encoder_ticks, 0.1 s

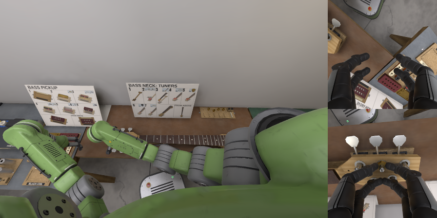R joints -54 16 20 70 123 128 116, 407 173 63, 19 -7 -98, 34 94 0, 13, tips 18 -15 146, 18 14 146, -18 5 142, -18 -5 142. L joints 35 -28 78 60 123 145 21, 385 412 134, 0 0 -100, -39 92 0, 55, tips 19 36 147, 18 -36 147, -18 -36 147, -18 35 147. Torso joints 833. Base. Head -16 57. Camera 98 -17 786, 52 -15 -84, -28 -96 0
1431,2227,2279,2841,3446,3504,3367,13,18,-15,146,18,14,146,-18,5,142,-18,-5,142,2447,1733,2937,2736,3445,3693,2282,55,19,36,147,18,-36,147,-18,-36,147,-18,35,147,833,0,0,2048,1866,2697

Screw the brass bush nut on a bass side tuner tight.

1429,2274,2252,2806,3382,3583,3612,0,18,2,138,18,-10,134,-18,-11,133,-18,11,133,2446,1733,2938,2736,3444,3693,2282,55,19,36,147,18,-35,146,-18,-36,147,-18,35,147,833,0,0,2048,1866,2697
